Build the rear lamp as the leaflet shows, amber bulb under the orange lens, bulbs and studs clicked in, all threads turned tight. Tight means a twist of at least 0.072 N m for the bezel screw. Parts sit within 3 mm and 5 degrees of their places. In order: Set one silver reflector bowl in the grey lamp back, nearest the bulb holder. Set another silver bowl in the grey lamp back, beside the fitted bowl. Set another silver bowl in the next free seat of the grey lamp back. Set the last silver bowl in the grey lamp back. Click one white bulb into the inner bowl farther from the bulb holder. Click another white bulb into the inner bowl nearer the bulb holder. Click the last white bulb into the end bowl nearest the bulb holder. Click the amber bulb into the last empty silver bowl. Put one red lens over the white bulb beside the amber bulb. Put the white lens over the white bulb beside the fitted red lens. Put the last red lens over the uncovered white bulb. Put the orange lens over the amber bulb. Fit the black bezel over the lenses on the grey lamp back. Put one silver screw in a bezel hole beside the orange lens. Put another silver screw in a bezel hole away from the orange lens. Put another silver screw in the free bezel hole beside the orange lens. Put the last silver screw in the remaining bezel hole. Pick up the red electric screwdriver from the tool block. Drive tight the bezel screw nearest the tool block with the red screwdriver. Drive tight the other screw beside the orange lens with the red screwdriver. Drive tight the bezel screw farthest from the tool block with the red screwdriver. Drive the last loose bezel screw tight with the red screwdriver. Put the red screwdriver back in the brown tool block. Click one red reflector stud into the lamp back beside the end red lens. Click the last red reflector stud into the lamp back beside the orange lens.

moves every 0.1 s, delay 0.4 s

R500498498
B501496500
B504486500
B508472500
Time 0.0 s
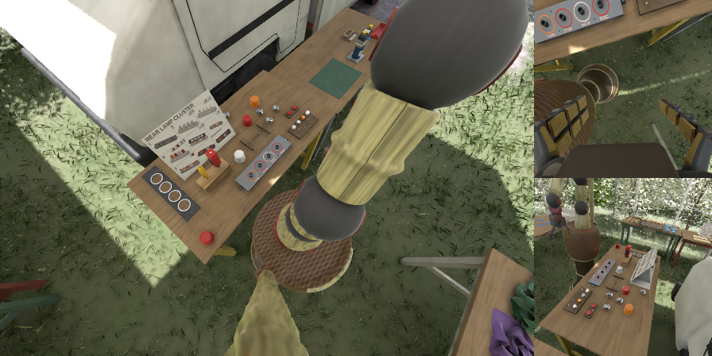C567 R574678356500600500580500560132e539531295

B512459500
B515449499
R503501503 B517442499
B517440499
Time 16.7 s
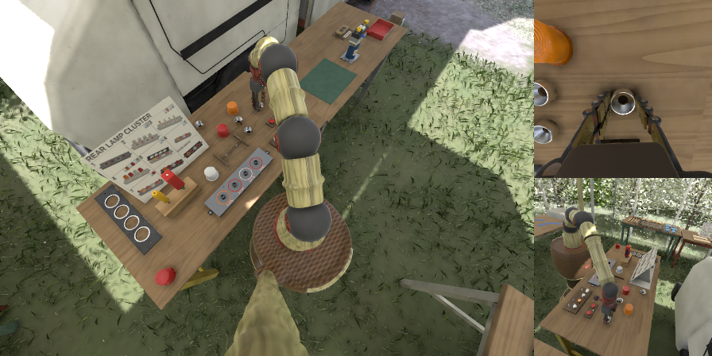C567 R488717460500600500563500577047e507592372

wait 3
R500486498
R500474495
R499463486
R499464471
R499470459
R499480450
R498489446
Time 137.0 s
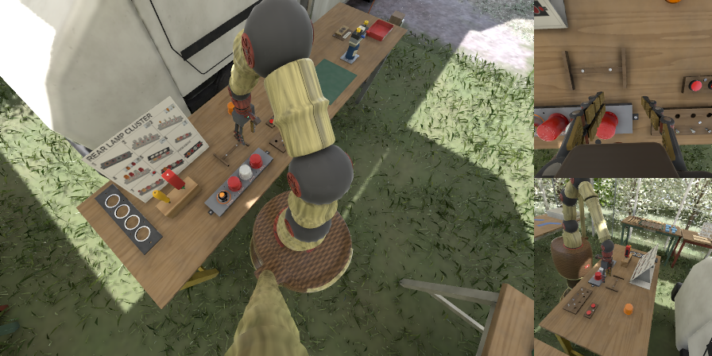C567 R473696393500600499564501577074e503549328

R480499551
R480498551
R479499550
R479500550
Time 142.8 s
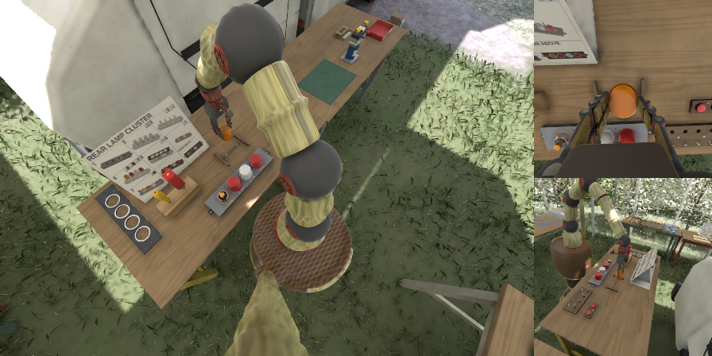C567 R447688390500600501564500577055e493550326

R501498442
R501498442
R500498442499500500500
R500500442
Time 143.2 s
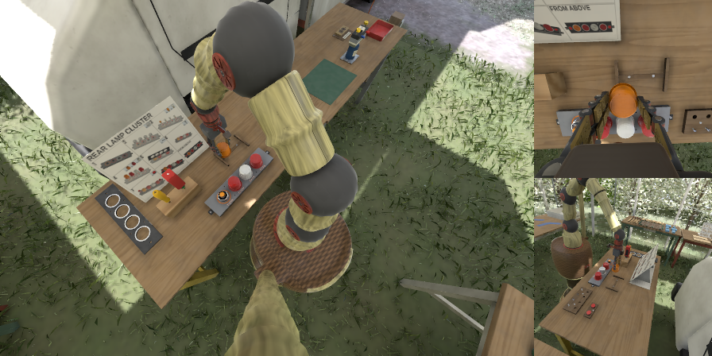C567 R447688365500600501564499577055e495543313

R501501443
R501502447
R501504454
R501508468
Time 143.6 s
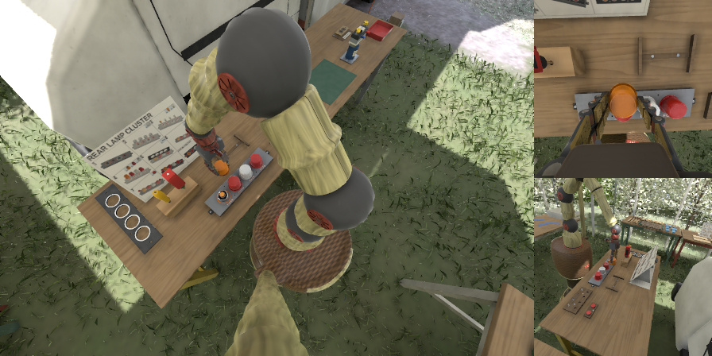C567 R446688341500600501564499577055e499539300

R500510483
R500508494
R500505499
hold
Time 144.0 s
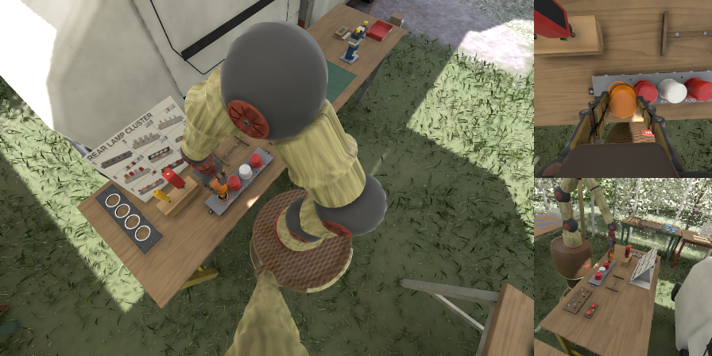C567 R446690321500600501564499577055e501536291

hold
hold
R501499499
hold
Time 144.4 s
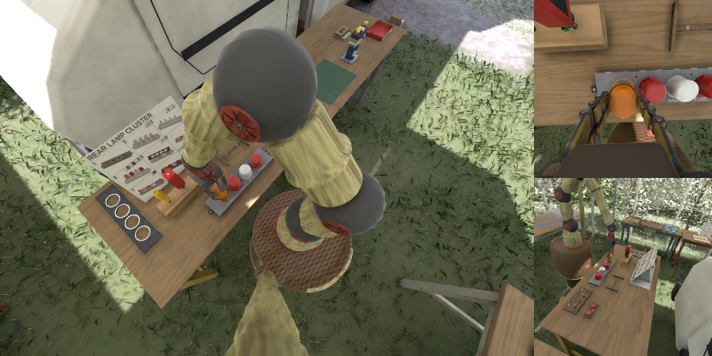C567 R446693318500600500564500577055e499538290

R502500501
hold
hold
hold
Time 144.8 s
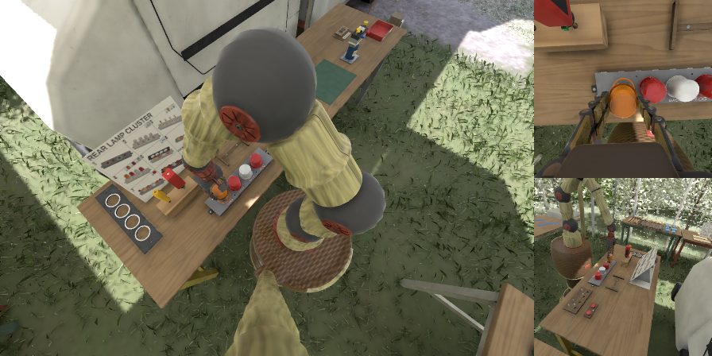C567 R446693318500600500564500577055e499538291

hold
hold
hold
hold
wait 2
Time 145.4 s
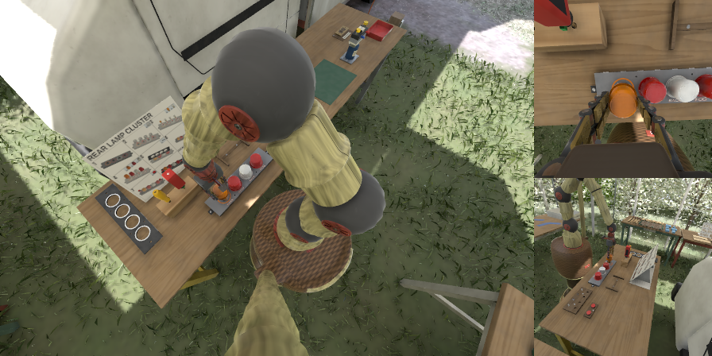C567 R446694318500600500564500577055e499538291

R501508500
R501518500
R501523500
R500520500
R501517500
R502515500
R502511499
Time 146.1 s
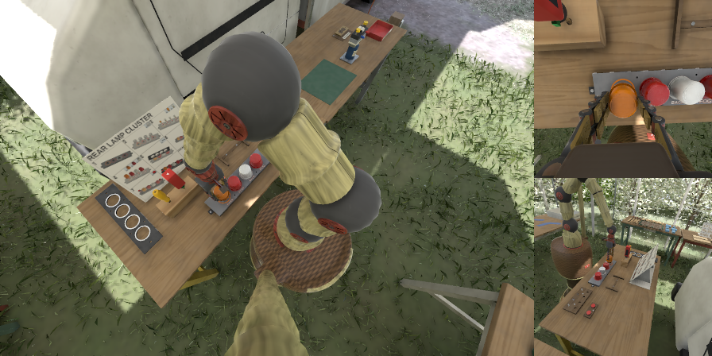C567 R446699318500600500564500577055e495540293

R501507499
R501503500
hold
hold
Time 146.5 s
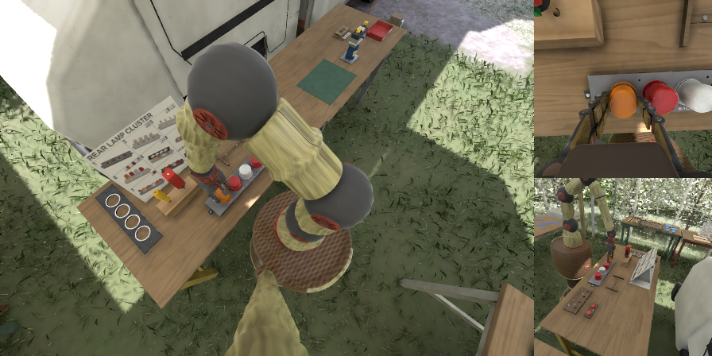C567 R446707318500600500564500577055e490544296

R502501500500500500510
hold
hold
hold
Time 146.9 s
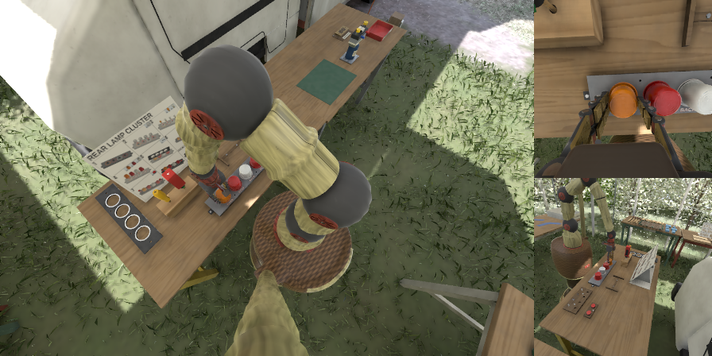C567 R446708319500600500564500577055e488545297

R501499500
hold
hold
hold
hold
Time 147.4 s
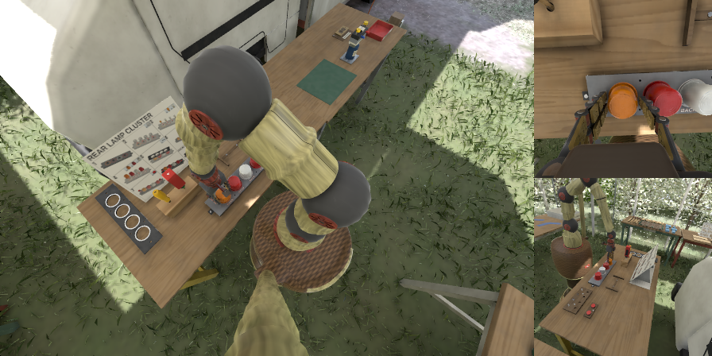C567 R446709318500600500564500577066e488546297

hold
hold
R501498500
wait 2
R502498500
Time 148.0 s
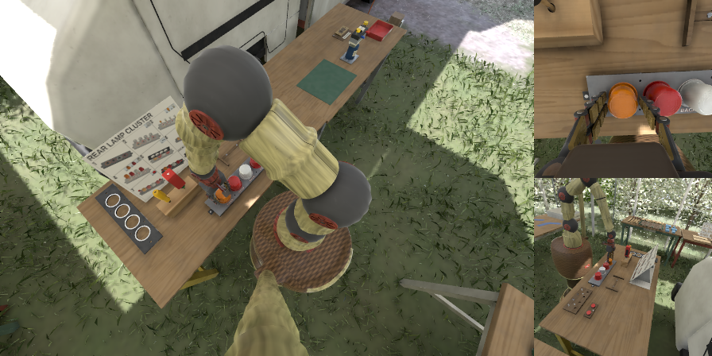C567 R446708318500600500564500577066e488546296

hold
R502496500
R501486500
R500476499
R494473493
R485478486500500500540
R471486477500500500540
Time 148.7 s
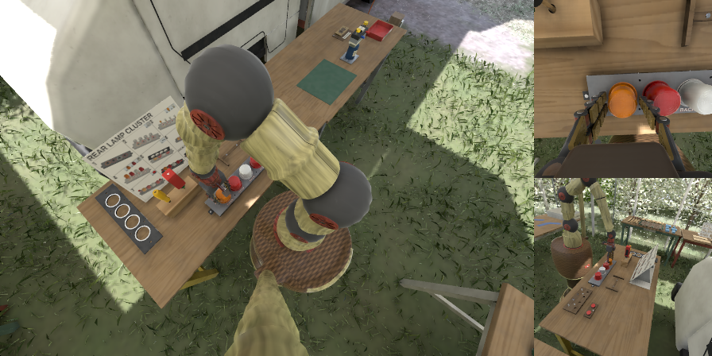C567 R446707318500600500564500577066e488545296

R461493469500500500540
R455497466500500500540
R454499466500500500540
R454499467499500501539
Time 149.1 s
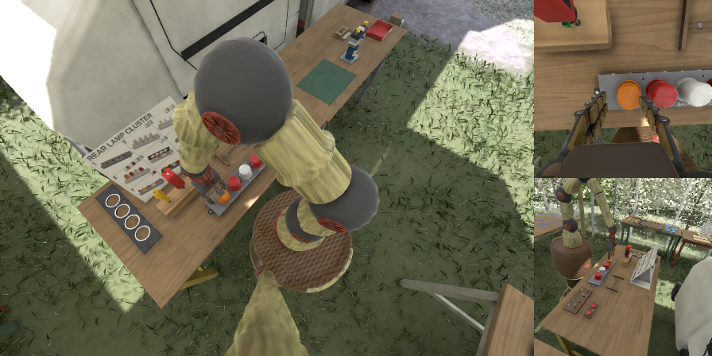C567 R441698315500600500564500577066e493541292

R453499468
R452499470499500501500
R451501471
R449502474
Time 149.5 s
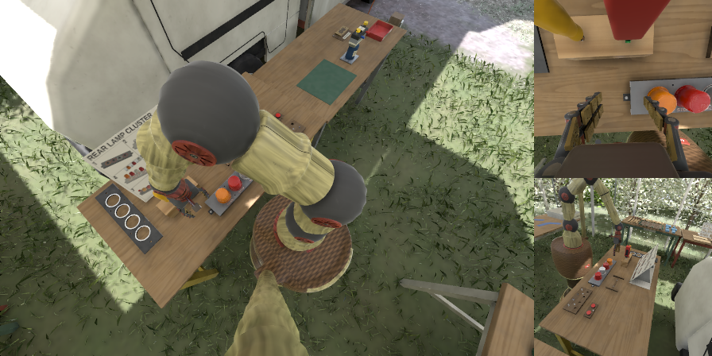C567 R423697301501600501564498577087e484543287

R448502477
R447503483
R445503488
R444505496
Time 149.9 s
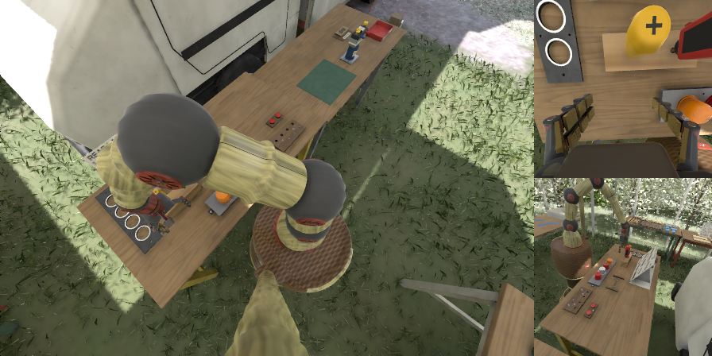C567 R402698288501600501564499577114e472548282

R444505502
R445506509
R446507515
R447508520
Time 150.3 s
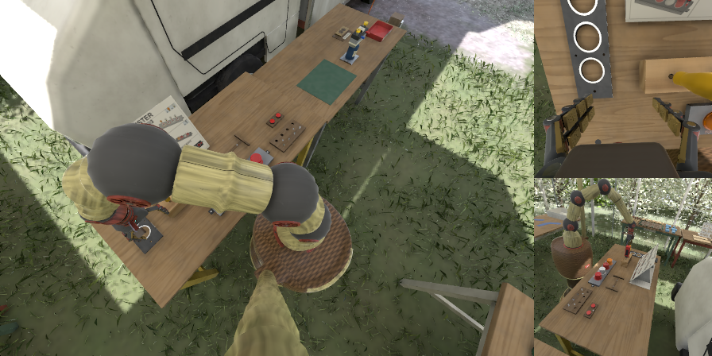C567 R379699282501600501564499577114e458557279

R449508522
R454510522
R462512520
R476514514
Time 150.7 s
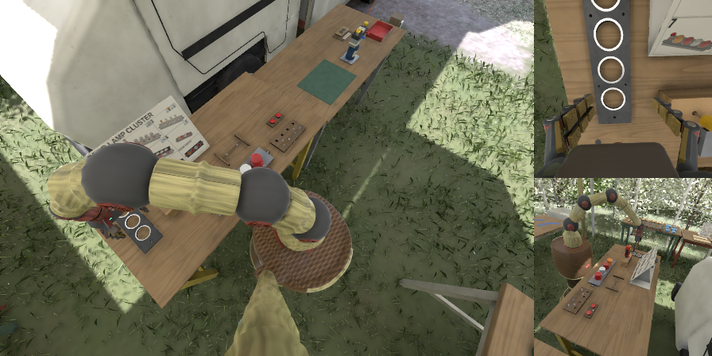C567 R356703286501600500564499577114e444571280

R489513507
R498509502
R501504501
hold
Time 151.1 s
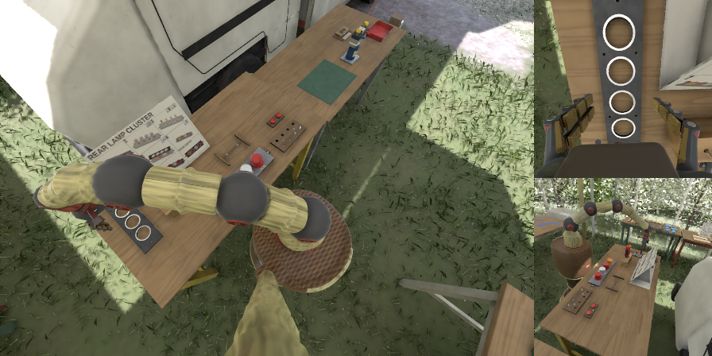C567 R338708294501600500564499577114e432588284

hold
R501499500
hold
hold
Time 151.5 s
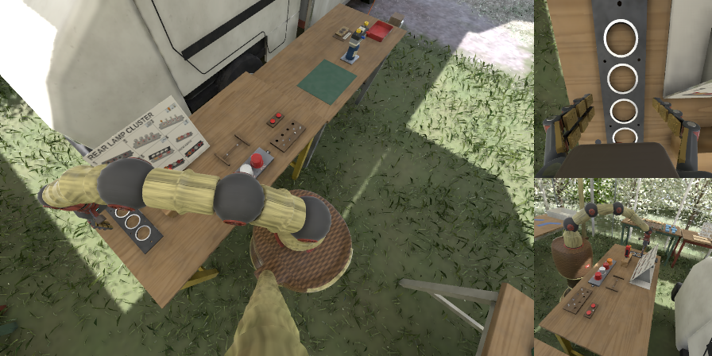C567 R336712295500600500564500577114e430593286

hold
hold
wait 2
R501505500
R501513500
